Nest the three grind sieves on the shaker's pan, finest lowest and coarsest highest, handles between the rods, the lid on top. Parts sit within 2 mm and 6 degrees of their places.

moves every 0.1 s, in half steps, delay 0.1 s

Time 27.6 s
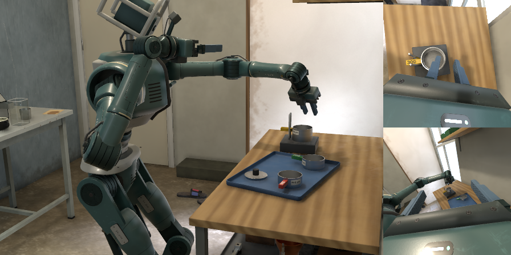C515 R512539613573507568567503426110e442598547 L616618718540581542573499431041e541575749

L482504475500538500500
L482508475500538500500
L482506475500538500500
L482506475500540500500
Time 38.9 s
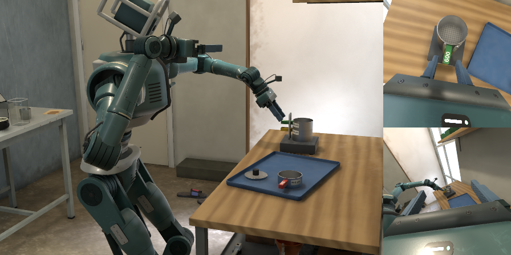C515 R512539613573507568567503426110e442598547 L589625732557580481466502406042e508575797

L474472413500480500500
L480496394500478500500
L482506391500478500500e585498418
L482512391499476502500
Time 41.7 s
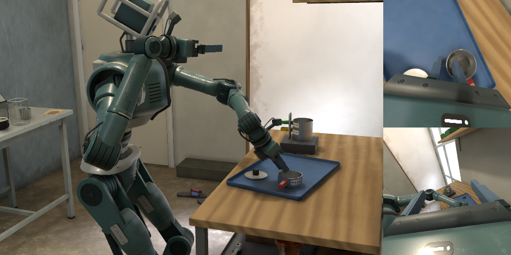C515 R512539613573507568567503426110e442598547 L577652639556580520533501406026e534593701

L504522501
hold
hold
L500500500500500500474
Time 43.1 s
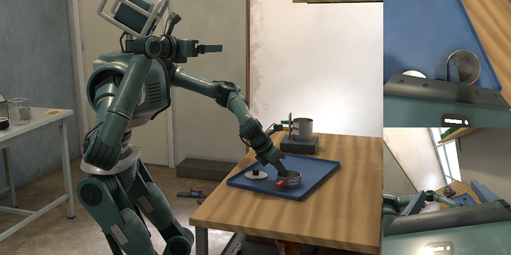C515 R512539613573507568567503426110e442598547 L577651639556580520533501405004e535592701

L505414512500506500500
L517410535500516500500
L528420557500526500500
L535436577500534500500
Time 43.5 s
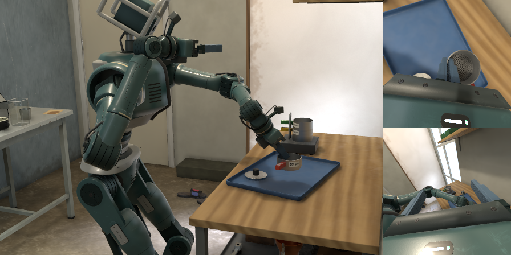C515 R512539613573507568567503426110e442598547 L580635644558580515525501403004e540583713

L537450583502538501500
L537460586502538501500
L538460585499538502500
L537462586499540502500
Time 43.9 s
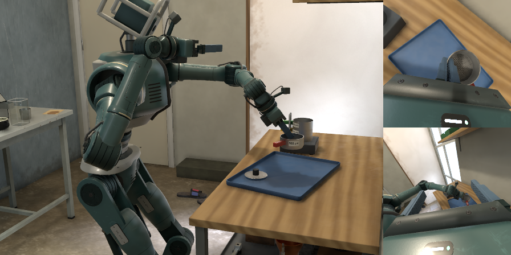C515 R512539613573507568568503426110e442598547 L588623664559581497494501400004e543578740

L537464586500540500500
L537470586500538500500
L537474586500538500500
L534478587500540500500
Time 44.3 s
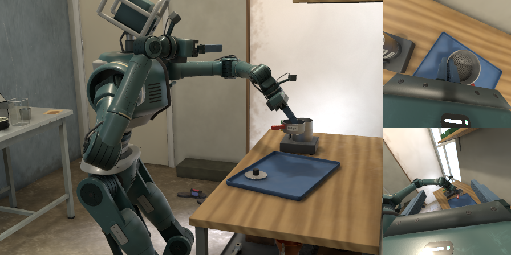C515 R512539613573507568568503426110e442598547 L595617680556581482469501405004e537576763

L534482587500540500500e462492576
L534488587500540500500e462492567
L536494588501540498500
L534498587501540498500
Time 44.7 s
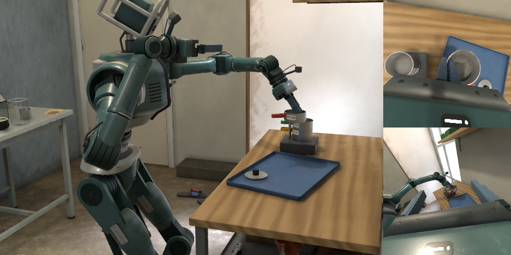C515 R512539613573507568567503426110e442598547 L603614701547581465440500420004e529575777

L534500587503538500500
L531502584500538500500
L528502576500534500500
L519502558501526498500
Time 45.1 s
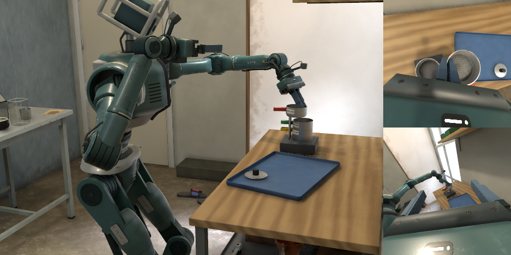C515 R512539613573507568567503426110e442598547 L610614719536582454421500438004e526577781

L512502536501518498500
L507500516501510498500
hold
L500500500
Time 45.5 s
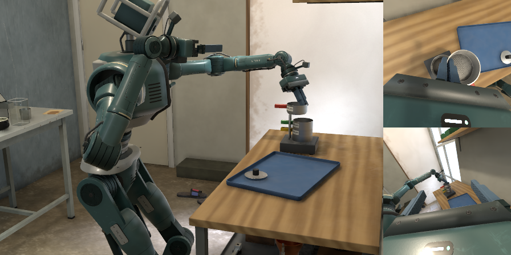C515 R512539613573507568567503426110e442598547 L612615723532582452416501445004e526577781

hold
L502500501
L508502506
L515504513
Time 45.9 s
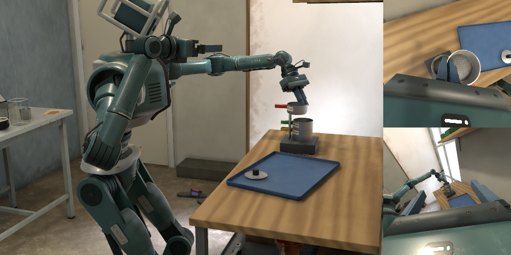C515 R512539613573507568567503426110e442598547 L612615724532582452416501445004e526577781

L527508520499502502500
L535512527
L527520523
L517524514
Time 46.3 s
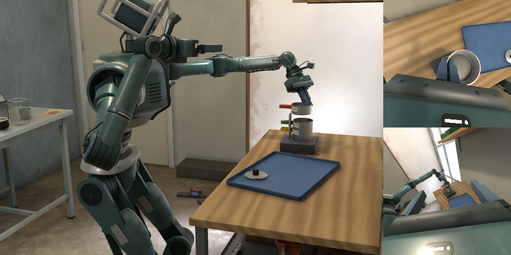C515 R512539613573507567567503426110e442598547 L619618729531582451416500446004e529578777

L508526506
L503522503
hold
L500504500
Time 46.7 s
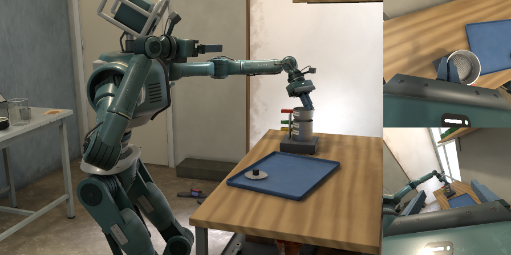C515 R512539613573507568567503426110e442598547 L619622730531582451416500446004e530580776

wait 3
L500502500
L498506499500498500500
L498508499
L499510502
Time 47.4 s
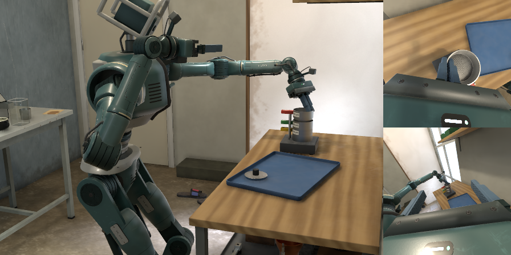C515 R512539613573507568567503426110e442598547 L619623729532582452416500445004e529580776

L500510503
L500510500
L498508499
L498506499
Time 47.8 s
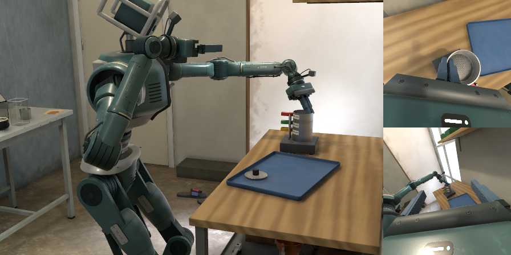C515 R512539613573507568567503426110e442598547 L619625730532582452416500445004e529581776

L500504500
L500504500
L500506500
L500508500502500501500
L500500500500500500500
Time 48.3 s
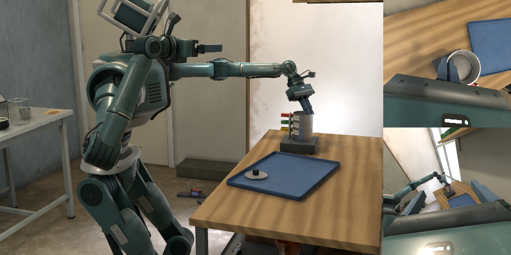C515 R512539613573507568567503426110e442598547 L619626730532582452416501445004e529581776

hold
hold
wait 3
L500500500502500501522
hold
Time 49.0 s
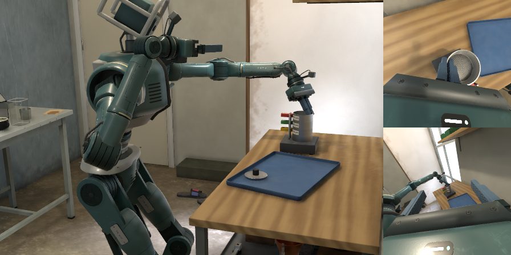C515 R512539613573507568567503426110e442598547 L619626730532582452416501445010e529581776

hold
hold
hold
L499490502
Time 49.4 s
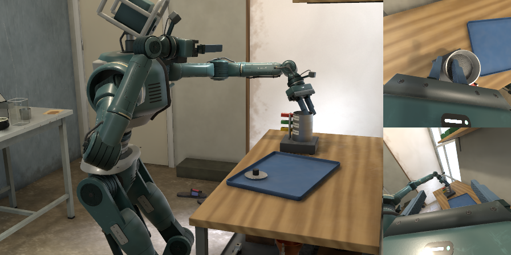C515 R512539613573507568567503426110e442598547 L619626730532582452416500445026e529581776

L496474502
L487452494
L473438482500498500520
L454452458500496500500
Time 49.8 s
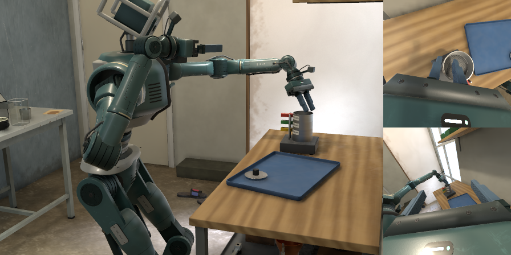C515 R512539613573507568567503426110e442598547 L615615727532582453417501444030e528578779

L439480436500494500500
L431502421502494501500
L429510417500492503500
L431512418499492502500
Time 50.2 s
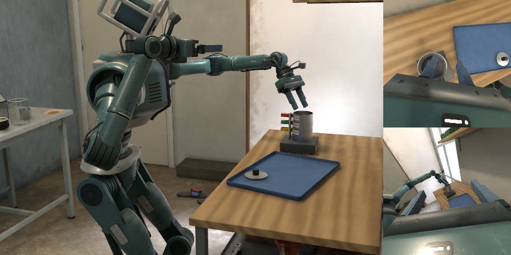C515 R512539613573507568567503426110e442598547 L603615713534582455419501441046e524577783

L429514419500494500500
L429516419502494501500
L431520418500494503500
L432526419499492502500e517500480
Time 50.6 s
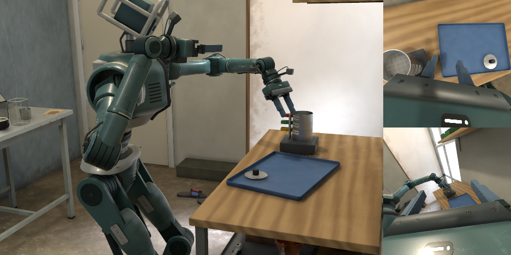C515 R512539613573507568567503426110e442598547 L586619693536583457423501436046e526578781

L432532422499492502500
L434536423500494500500
L435542425502494501500
L437544426500492503500
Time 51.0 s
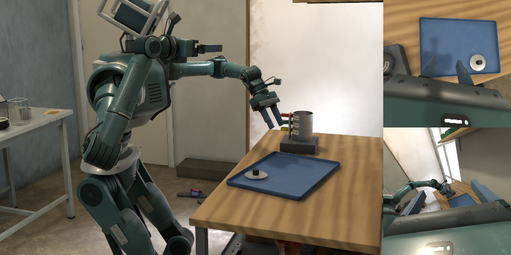C515 R512539613573507568567503426110e442598547 L574626679538583459426501433046e531580774

L437548426499492502500
L439550427500494500500
L437548426500494500500
L440546431502494501500
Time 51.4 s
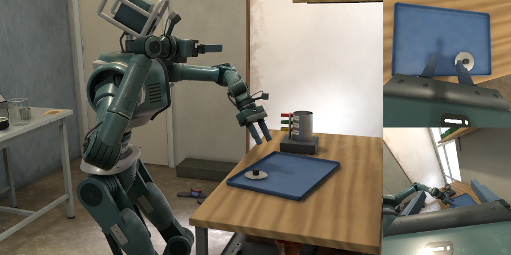C515 R512539613573507567567503426110e442598547 L558637662540583461430500429046e537587760

L444544437502494501500
L458534451500496500500e509526442
L470522467499496502500e505514463
L484512484
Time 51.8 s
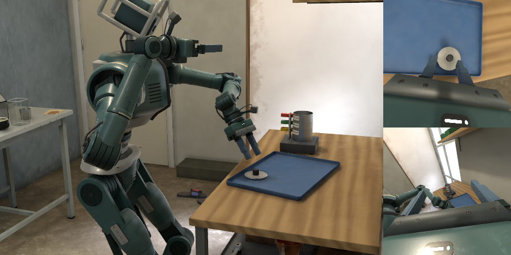C515 R512539613573507567567503426110e442598547 L551643653541583462432500427046e539593748

L495506493500500500500
hold
hold
L507512495
